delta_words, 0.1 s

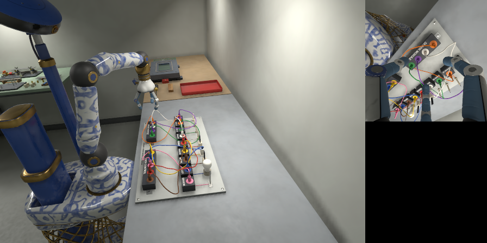R -218 518 1045, 1 100 1, 94 -1 35, 80, tips 0 -48 146, 41 24 147, -42 24 147. Base. Camera 702, -4 52 85, 100 7 0

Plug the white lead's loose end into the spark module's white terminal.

R up 52 away 1 tipaway 0 close 1t500500500i500500500m500500500 B500500500
